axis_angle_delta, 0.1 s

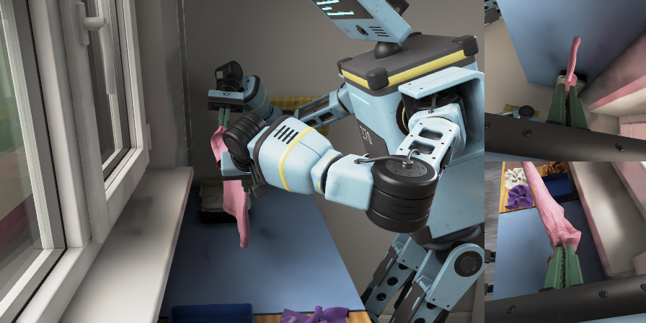R 512 -157 1111, 11 73 -68, 99 -3 12, 3. L 447 194 1049, -3 -66 -75, 100 -1 -4, 3. Base. Camera 474 1174 1416, -1 -95 -30, -100 2 -3

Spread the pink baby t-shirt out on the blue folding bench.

right position: -1.3 -0.1 -1.7; rotation: -0.90 0.37 0.24 4.1; gripper: 0.0
left position: 2.5 1.1 2.4; rotation: 0.96 -0.27 0.00 4.5; gripper: 0.3
